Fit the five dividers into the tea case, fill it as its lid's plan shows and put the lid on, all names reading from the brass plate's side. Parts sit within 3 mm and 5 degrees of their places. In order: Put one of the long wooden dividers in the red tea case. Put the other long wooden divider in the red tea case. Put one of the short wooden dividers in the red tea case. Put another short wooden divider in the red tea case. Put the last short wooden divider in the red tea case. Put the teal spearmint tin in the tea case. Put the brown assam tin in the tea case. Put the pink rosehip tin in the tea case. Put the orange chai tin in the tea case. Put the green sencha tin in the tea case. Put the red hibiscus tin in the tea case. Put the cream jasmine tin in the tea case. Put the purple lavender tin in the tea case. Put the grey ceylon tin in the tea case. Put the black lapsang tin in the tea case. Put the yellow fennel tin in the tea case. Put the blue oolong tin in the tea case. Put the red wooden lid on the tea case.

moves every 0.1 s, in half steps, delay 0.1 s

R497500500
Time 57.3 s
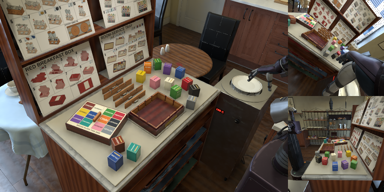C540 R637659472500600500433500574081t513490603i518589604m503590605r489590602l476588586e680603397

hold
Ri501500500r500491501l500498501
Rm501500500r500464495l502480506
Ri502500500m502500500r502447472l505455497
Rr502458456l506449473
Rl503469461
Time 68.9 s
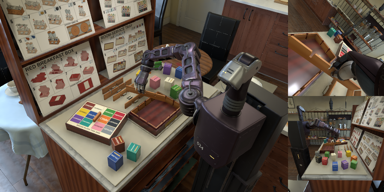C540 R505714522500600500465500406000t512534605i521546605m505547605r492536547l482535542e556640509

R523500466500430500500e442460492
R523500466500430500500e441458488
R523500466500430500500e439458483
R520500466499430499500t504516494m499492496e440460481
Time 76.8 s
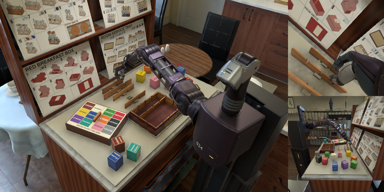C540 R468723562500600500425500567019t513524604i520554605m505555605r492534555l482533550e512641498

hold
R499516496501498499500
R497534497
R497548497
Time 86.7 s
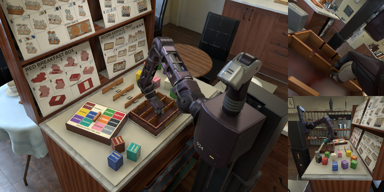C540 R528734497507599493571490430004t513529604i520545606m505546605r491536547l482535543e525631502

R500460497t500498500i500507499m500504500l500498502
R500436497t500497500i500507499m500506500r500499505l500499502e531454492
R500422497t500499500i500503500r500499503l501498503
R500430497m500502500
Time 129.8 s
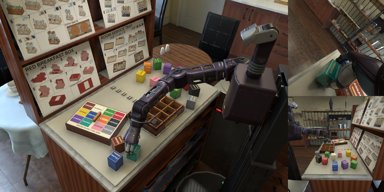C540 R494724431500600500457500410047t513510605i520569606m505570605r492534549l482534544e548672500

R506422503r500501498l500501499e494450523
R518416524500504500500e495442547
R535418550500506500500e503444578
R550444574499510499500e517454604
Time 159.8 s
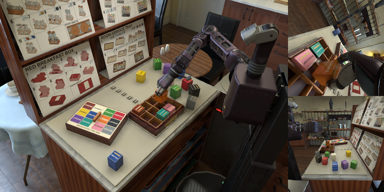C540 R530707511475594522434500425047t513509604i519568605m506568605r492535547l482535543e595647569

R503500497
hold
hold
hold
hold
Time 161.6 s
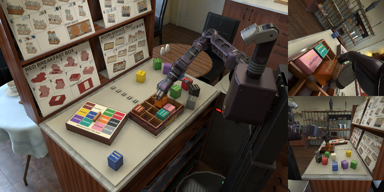C540 R530716513475597507434489426047t514509605i519568605m505568605r491536547l481535543e600652571

R501518499511498500500
R503522486520500500500t500523496i500490499
R502526482523500500500
R502532482521500502500
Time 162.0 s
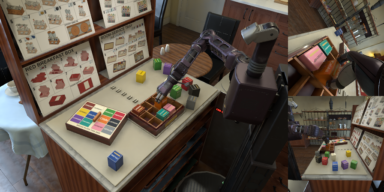C540 R530721512475595518435497424047t513509605i520568605m505568606r491536547l481535543e595654570

R502532487
R500530494
R501520499
R501512499
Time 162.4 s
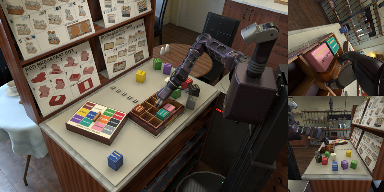C540 R530727511474594523435501424047t513509605i520568605m505568606r491536547l481535543e593659568

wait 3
Rt500511499i500495500m500494499
R500500497t501500500i500500501m500499500
Rt500498500i500502500m500502500
R501496499t500496500i500504500m500504500
R501482499t500494500i500508500m500508500r500500501l500500501
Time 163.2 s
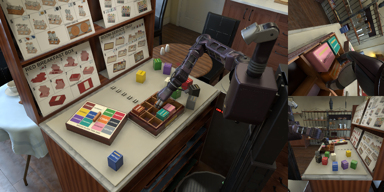C540 R531727511474594523435501424052t513506605i520571605m505570606r491536547l481535543e593659568

R501464501500502500500t500498500i500503500m500504500r500498502
R501448518499512499500t500494500i500506500m500507500r500498505l501498504
R499442542497524497500t500496500r500499504l501497504
R499458576496542496500l501498504
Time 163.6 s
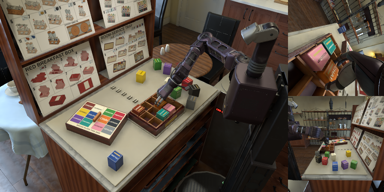C540 R531719514476594524430500428064t513500605i520577606m505577606r491534550l482534545e597654570

R500478603494556494500r500500502l500500503
R498492616493562496500
R498498619492564497500r500500502
R498500619492564497500l500500501
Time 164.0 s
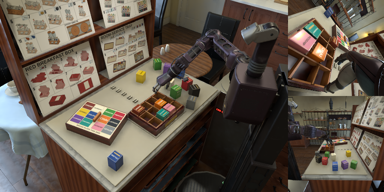C540 R531715536490596525408500461068t513499605i520579606m505580606r491534553l482533549e609654573

R499498617490564498500r500500502
R501498619492564500500
R501498619493564501500
R501498619491564503500l501500500
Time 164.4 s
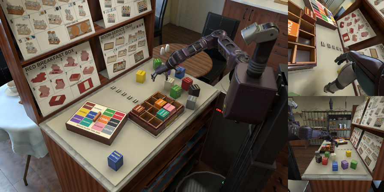C540 R531715561502598520400500507068t513499605i520579606m505580606r491534555l482533550e615655574

R499498620491564503500
R501498622493564504500
R501498619494564506500
R501498619493566507500
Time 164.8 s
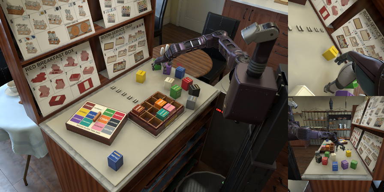C540 R531715587507599511414500551068t513499605i520579606m505580606r491534555l482533550e614655574

R501498619494564508500
R501498619497562508500
R502498615497562508500
R501500599498554507500e432492485
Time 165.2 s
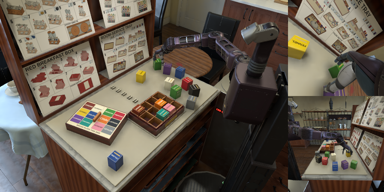C540 R531715615504600502451501587068t513499605i520579606m505580606r491534555l482533550e605657573

R499504582500546506500
R498504558503532506500
R501512533503520503500
R501508516
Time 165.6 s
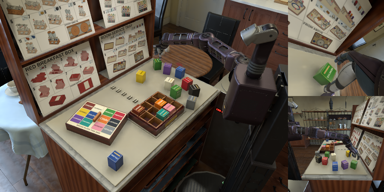C540 R531716628501600500474500596068t513499605i520579606m505580606r491534555l482533550e593658569

R500502503501502501500
hold
hold
hold
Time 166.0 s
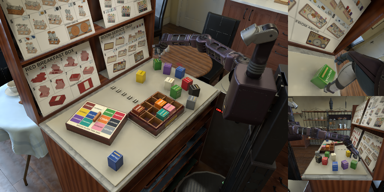C540 R531717629500600500476500597068t513499605i520579606m505580606r491534555l482533550e592659568

hold
hold
R503496497
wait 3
R499512496
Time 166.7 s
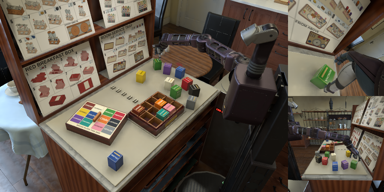C540 R531717630500600500476500597068t513499605i520579606m505580606r491534555l482533550e592659568

R497528497
R499540499
R500542497t500505500i500496500m500495500
R501536496t500511500i500490500m500489500
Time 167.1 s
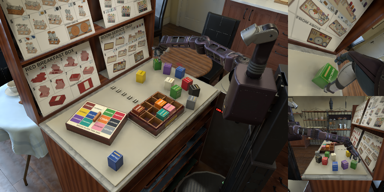C540 R531724630500600500476500597068t513499605i520579606m505580606r491534555l482533550e589663567

R501526496t500511500i500490500m500488500
Rt500510500i500491500m500495500
R503502497t500498500i500496500m500498500
Rt500503500i500499500m500497499
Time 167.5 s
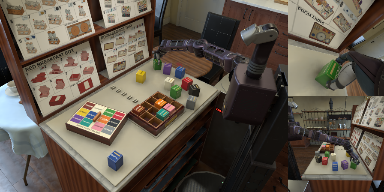C540 R531728630500600500476500597050t513507605i520569606m505570606r491534555l482533550e588666566

Rt501512499i499495499m500493498r500500498l500500498
Rt501522497i499492499m500490498
Rt501522497i499491499m500490498r500500497
Rt501523497i499489499m500488498l501500498
Rr500500498
R503494497t501522496r500500498l501500498
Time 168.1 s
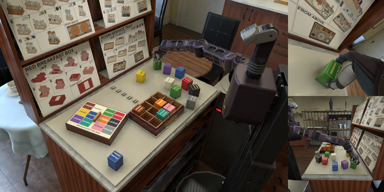C540 R531728630500600500476500597047t513509605i520568605m506568605r491534552l482533547e588666566

R501482496r500500498l500500498
R500464497
R501440496m499488497r500501498l500500498
R502420490
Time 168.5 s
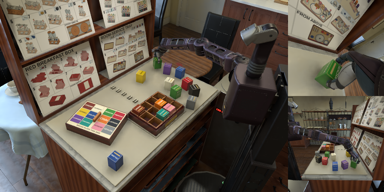C540 R531722630500600500476500597047t513509605i520568605m506568605r492534550l482533545e590662567

R498412466500498500500e536444520
R494418436500494500500r500501498l500501499
R490442406499486499500
R489470388499480499500
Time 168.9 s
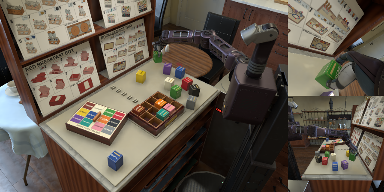C540 R529706618500600501471499596047t513509604i519568605m505568605r492535548l482534543e600652571

R487488380499472499500
R487496377497464500500e532494508
R487498377497456500500e524490505
R487500377499450499500
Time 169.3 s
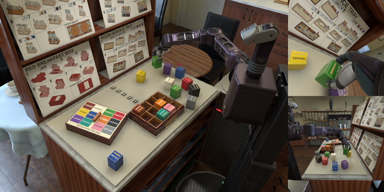C540 R527705594500600501449499586047t513509604i519568605m505568605r492535547l482534543e607650573

R488500378499444499500
R488500381497438500500
R488502387497434500500
R488502392499432499500
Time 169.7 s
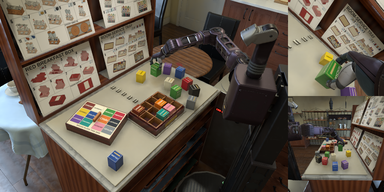C540 R524705569500600501417500556047t513509604i519568605m505568605r492535547l482534543e609650573

R488500401499432499500e493496498
R487500406497432500500e489492497
R490500412497434500500
R492500414497432500500
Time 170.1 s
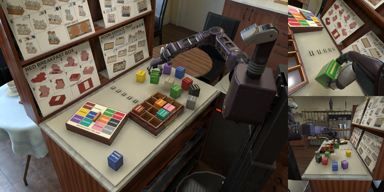C540 R522705550501600500401501512047t513509604i519568605m505568605r492535547l482534543e607649573

R491500419500432500500
R490500423500432500500
R490502426497432500500
R490502429497434500500
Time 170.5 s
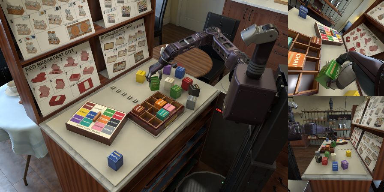C540 R520705534501600501407501463047t513509604i519568605m505568605r492535547l482534543e601649571

R493502435499438501500
R494502442500444500500t500522496r500501499l500501500e462506487
R495504455500456500500e465506487
R498506469500470500500e478508491
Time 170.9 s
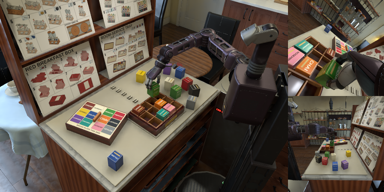C540 R519706523500600501429501430047t512509604i519568605m505568605r492536547l482535543e592650568

R500504483499484501500e490504496
hold
R501498499500500500500
hold
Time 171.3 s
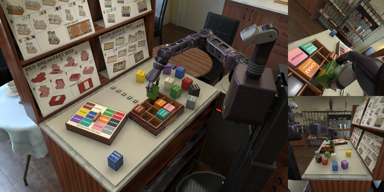C540 R519707521500600500434500425047t512509604i519568605m505568605r492536547l482535543e591651568

R501500499499500499500
R503508500492502500500
R506518503484502504500
R506524506480502505500
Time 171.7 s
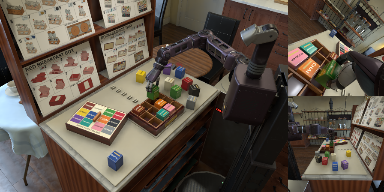C540 R519709521500600494434495425047t512509604i519568605m505568605r492536547l482535543e592653568

R503526506482500504500
R501524504
R501522501497500500500
R503520506
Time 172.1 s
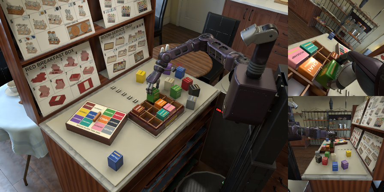C540 R519714523498599486434488426047t512509604i519568605m505568605r492536547l482535543e594658569

R501518507
R500516500508500500500
R500520489517500497500
R500526483520500498500
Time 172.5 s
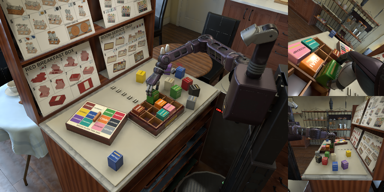C540 R519718523499600491434493426047t512509604i520568605m505568605r492536547l482535543e593659568

R500532483517500497500
R502532490510500499500
R500528494
R503520497
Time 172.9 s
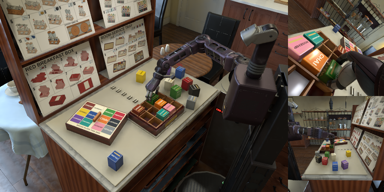C540 R519725521500600499434499425047t512509604i519568605m505568605r492536547l482535543e589660567

R500512497e494500497
hold
R500500497
hold
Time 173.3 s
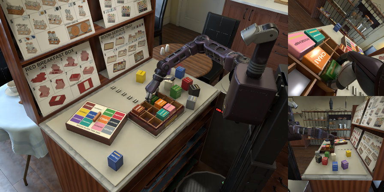C540 R519727521500600499434499425047t512509604i519568605m505568605r492536547l482535543e589660567

hold
Rt502517498i500492499m500491498
R503498497t500506500i500497500m500497500
Rt500499500i500501500m500501500
R501494499t500497500i500503500m500503500
R500478497t500496500i500505500m500505500
R504460501t500498500i500503500m500503500r500500501l500500501
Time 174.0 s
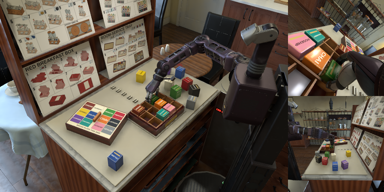C540 R519724521500600499434499425055t512505604i520572606m505573605r492536547l482535543e589659567

R527448519501502499500t500492500i500509500m500508500r500499503l501498502
R553446541501504499500t501494500i500507500l500499502
R577462559500506500500r500499505l500499504
R592482572500506500500r500499503l500499504
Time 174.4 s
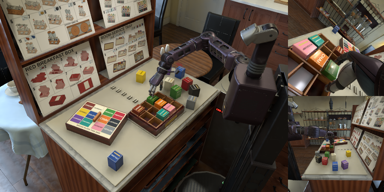C540 R529715529500600500432500427068t512499605i520579606m505579605r492535550l481534546e602655572

R598496578500506500500l500500502
R596500577501506499500r500500502l500500501
R596500577501508499500l501500501
R596500577501508499500r500500502l501499502
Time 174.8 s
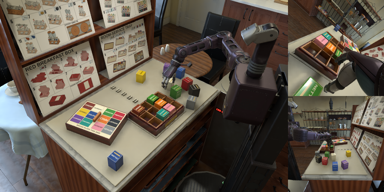C540 R549715546500600500428500431068t513499604i520580606m505579605r492534553l482533548e628656575

R598500578501506499500r500500502l500500501
R598500578500506497500l500500501
R592502575500506497500e585508473
R582504568500506500500e571512473
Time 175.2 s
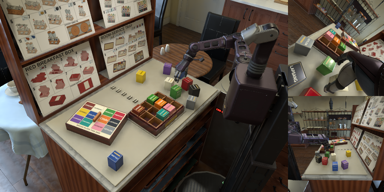C540 R569715563500600500425500434068t513499604i520580606m505579605r492534555l482533550e648657571

R560512551500504500500
R538516530
R517512514
hold
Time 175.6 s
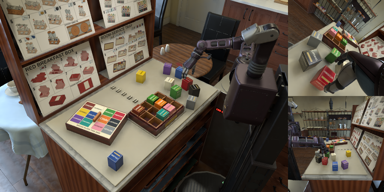C540 R578717571500600500423500436068t513499604i520580606m505579605r492534555l482533550e655658568

R499500499501502499500
hold
hold
hold
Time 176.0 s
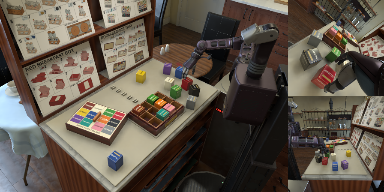C540 R578717571500600501423500436068t513499604i520580606m505579605r492534555l482533550e655658568

hold
R499500499
hold
R497500497
R497500497
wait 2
R499514499
R497530497499498499500
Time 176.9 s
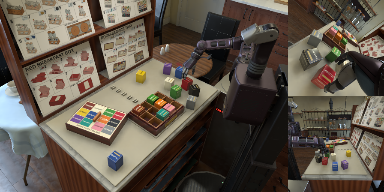C540 R578718571500600501423500436068t513499604i520580606m505579605r492534555l482533550e655658568

R497540497
R497542500500500500500t500506500i500495500m500494500
R499536499t500512500i500489500m500488500
R500526497t500512500i500489500m500488500
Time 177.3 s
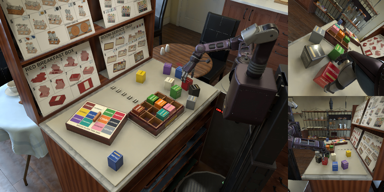C540 R578726571501600500423500436062t513502605i520577606m505576605r492534555l482533550e652658569

R500512497t500504500i500491500m500495500
Rt500498500i500499500m500500499
Rt500507500i500498500m500496499
R500500500t501517498i500495499m500492498r500500498l500500498
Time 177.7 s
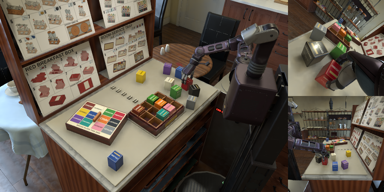C540 R578728571500600500423500436050t513507605i520569606m505569605r492534555l482533550e651658570

Rt501523497i499491499m500489498l501500498
Ri499490499r500500498
Rt501522497i499488499m500487498r500500498l501500498
Rr500500498
R499498499r500500498l500500498
R499484499
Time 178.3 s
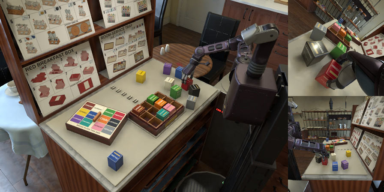C540 R578728571500600500423500436047t513509605i520568605m506568605r492534552l483533547e651658570

R499464499t502523496r500500498l500500498
R499436496
R493416493500504500500
R474416476500522500500t501523496i499490499r500500498l500501499
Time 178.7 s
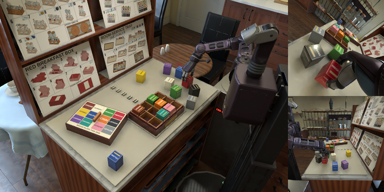C540 R578719571500600500423500436047t513509605i520568605m506568605r492534550l482533545e655657568

R448424458501540499500
R430450445501556499500
R420474438500564500500
R416490434499566501500r499501499l500501499
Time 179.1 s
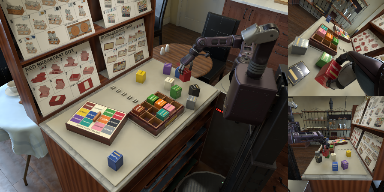C540 R567706563501600501407502463047t513509605i520568606m506568605r492534548l482534544e651655570

R416498434499568501500
R419500434500568500500
R418500432500568500500
R418500435500566503500r500501499e354494510
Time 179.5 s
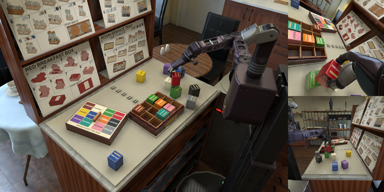C540 R550705549502600500401502511047t513509605i520568606m506568605r491535547l482535543e630656575

R418500435500566503500e343488496
R426502441501560501500
R439506448500550500500
R457506464500538500500e400432463
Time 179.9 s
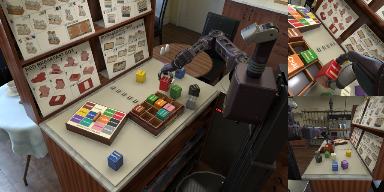C540 R534706536501600499415501553047t513509605i520568606m506568605r491536547l482535543e599652571

R473504478503526500500e433432468
R489502488e468466481
R497500494500504500500
R501498499
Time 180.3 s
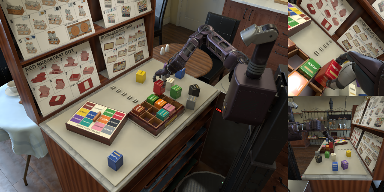C540 R528707532501600500424501565047t513509605i520568606m506568605r491536547l482535543e589644566

hold
hold
hold
R501498496
R504498496
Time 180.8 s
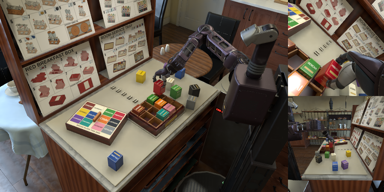C540 R529707532501600500425501566047t513509605i520568606m506568605r491536547l482535543e589644566

hold
hold
hold
R500506500496500499500
R500516503492498500500e511500506
